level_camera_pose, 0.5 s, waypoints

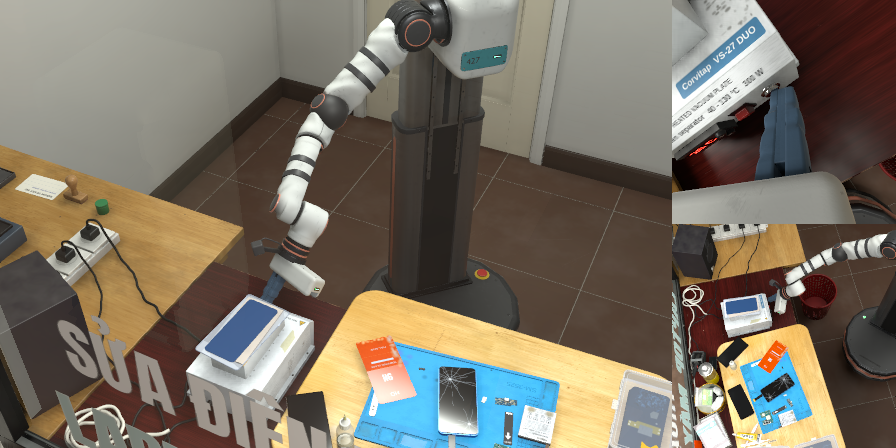R -179 1293 1274, -49 74 -45, -68 0 74, 0. Camera 2098, -1 64 77, 100 2 0
R455823568451574455432500574000

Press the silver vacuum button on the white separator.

R457823572451574454432500574001
